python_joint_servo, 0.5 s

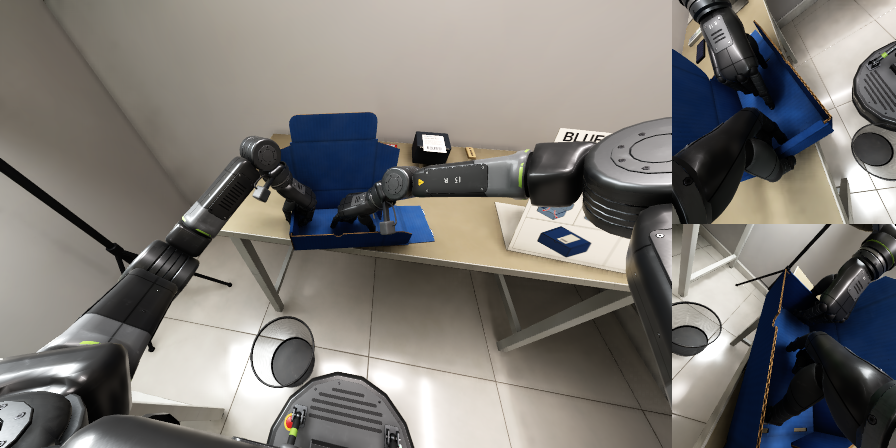R joints 108 11 -127 80 -44 24 129, 533 49 814, 15 0 -99, 6 100 1, 71, tips 15 -12 122, 15 103 124, 6 44 75, -10 40 66, -22 40 59. L joints 57 31 -35 86 68 -98 -43, 521 202 827, -6 24 -97, -21 95 25, 3, tips 16 -30 124, 18 -52 122, 7 -45 63, -10 -44 57, -22 -42 51. Torso joints 226. Base. Head 10 43. Camera 125 15 1310, 64 13 -76, 17 -98 -2
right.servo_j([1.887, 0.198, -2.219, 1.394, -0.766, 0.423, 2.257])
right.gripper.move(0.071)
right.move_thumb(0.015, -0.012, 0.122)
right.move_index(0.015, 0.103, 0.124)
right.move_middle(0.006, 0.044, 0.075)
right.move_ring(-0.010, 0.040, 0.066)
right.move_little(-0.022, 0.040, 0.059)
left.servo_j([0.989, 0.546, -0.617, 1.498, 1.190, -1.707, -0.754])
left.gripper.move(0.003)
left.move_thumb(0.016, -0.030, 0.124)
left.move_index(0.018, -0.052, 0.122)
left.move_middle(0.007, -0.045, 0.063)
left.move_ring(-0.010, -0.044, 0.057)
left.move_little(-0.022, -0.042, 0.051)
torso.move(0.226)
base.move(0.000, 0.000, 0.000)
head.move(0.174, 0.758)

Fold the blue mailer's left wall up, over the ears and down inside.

right.servo_j([1.873, 0.193, -2.228, 1.391, -0.770, 0.424, 2.255])
right.gripper.move(0.056)
right.move_thumb(0.018, -0.009, 0.123)
right.move_index(0.018, 0.092, 0.127)
right.move_middle(0.006, 0.044, 0.074)
right.move_little(-0.021, 0.040, 0.059)
left.servo_j([0.983, 0.555, -0.602, 1.508, 1.198, -1.701, -0.751])
left.gripper.move(0.012)
left.move_thumb(0.016, -0.025, 0.123)
left.move_index(0.018, -0.063, 0.124)
left.move_middle(0.007, -0.043, 0.067)
left.move_ring(-0.011, -0.042, 0.060)
left.move_little(-0.022, -0.041, 0.053)
base.move(0.000, 0.000, 0.001)
head.move(0.176, 0.758)
